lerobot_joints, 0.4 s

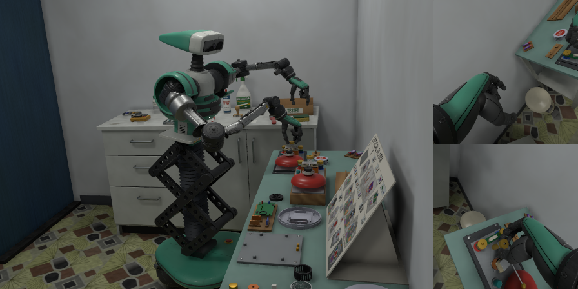R joints 61 21 -61 103 46 -75 20, 486 62 76, -1 -1 -100, 68 73 -1, 20, tips 15 30 125, 24 64 126, 6 66 126, -10 40 65, -21 39 59. L joints 87 100 -70 127 81 -62 26, 433 363 193, 1 0 -100, -100 9 -1, 41, tips 15 -9 125, 15 -85 126, 6 -43 74, -10 -40 66, -21 -39 59. Torso joints 239. Base. Camera 1156 -1818 648, -47 84 -28, 88 47 -7
{"right_j1.pos": 61.1, "right_j2.pos": 21.3, "right_j3.pos": -60.8, "right_j4.pos": 103.0, "right_j5.pos": 46.1, "right_j6.pos": -74.8, "right_j7.pos": 19.8, "right_grip.pos": 21, "right_thumb_x.pos": 15.3, "right_thumb_y.pos": 29.6, "right_thumb_z.pos": 124.6, "right_index_x.pos": 24.2, "right_index_y.pos": 64.4, "right_index_z.pos": 125.8, "right_middle_x.pos": 6.0, "right_middle_y.pos": 65.6, "right_middle_z.pos": 125.7, "right_ring_x.pos": -9.6, "right_ring_y.pos": 40.2, "right_ring_z.pos": 65.3, "right_little_x.pos": -21.3, "right_little_y.pos": 39.2, "right_little_z.pos": 59.2, "left_j1.pos": 86.6, "left_j2.pos": 99.9, "left_j3.pos": -70.4, "left_j4.pos": 127.0, "left_j5.pos": 81.3, "left_j6.pos": -61.7, "left_j7.pos": 25.7, "left_grip.pos": 42, "left_thumb_x.pos": 15.1, "left_thumb_y.pos": -8.5, "left_thumb_z.pos": 124.5, "left_index_x.pos": 14.8, "left_index_y.pos": -84.9, "left_index_z.pos": 125.5, "left_middle_x.pos": 6.2, "left_middle_y.pos": -43.2, "left_middle_z.pos": 74.0, "left_ring_x.pos": -9.5, "left_ring_y.pos": -40.4, "left_ring_z.pos": 65.9, "left_little_x.pos": -21.0, "left_little_y.pos": -39.4, "left_little_z.pos": 59.2, "t1.pos": 238.7, "forward.pos": 0.0, "left.pos": 0.0, "turn_left.pos": 0.0}

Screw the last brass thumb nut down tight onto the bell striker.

{"right_j1.pos": 62.2, "right_j2.pos": 22.2, "right_j3.pos": -60.2, "right_j4.pos": 100.3, "right_j5.pos": 55.1, "right_j6.pos": -71.3, "right_j7.pos": 6.5, "right_grip.pos": 3, "right_thumb_x.pos": 16.2, "right_thumb_y.pos": 44.3, "right_thumb_z.pos": 120.8, "right_index_x.pos": 22.9, "right_index_y.pos": 57.5, "right_index_z.pos": 123.5, "right_middle_x.pos": 6.0, "right_middle_y.pos": 60.8, "right_middle_z.pos": 123.4, "right_ring_x.pos": -9.6, "right_ring_y.pos": 40.3, "right_ring_z.pos": 63.8, "right_little_x.pos": -21.3, "right_little_y.pos": 39.3, "right_little_z.pos": 57.7, "left_j1.pos": 86.6, "left_j2.pos": 100.0, "left_j3.pos": -70.4, "left_j4.pos": 127.1, "left_j5.pos": 81.4, "left_j6.pos": -61.7, "left_j7.pos": 25.7, "left_grip.pos": 42, "left_thumb_x.pos": 15.1, "left_thumb_y.pos": -8.6, "left_thumb_z.pos": 124.5, "left_index_x.pos": 14.9, "left_index_y.pos": -85.1, "left_index_z.pos": 125.6, "left_middle_x.pos": 6.2, "left_middle_y.pos": -43.2, "left_middle_z.pos": 74.1, "left_ring_x.pos": -9.5, "left_ring_y.pos": -40.4, "left_ring_z.pos": 66.0, "left_little_x.pos": -21.7, "left_little_y.pos": -39.3, "left_little_z.pos": 59.1, "t1.pos": 238.7, "forward.pos": 0.0, "left.pos": 0.2, "turn_left.pos": 0.0}
